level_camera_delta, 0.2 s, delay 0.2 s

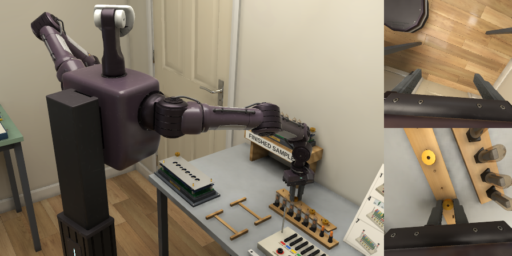R 422 916 1322, 0 100 0, -97 0 -24, 22. L -449 775 1740, 0 100 0, -77 0 64, 110. Base. Camera 1741, 0 42 91, 100 -1 0

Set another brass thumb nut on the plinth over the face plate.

R491475503500500500489 L500500500 B500500500
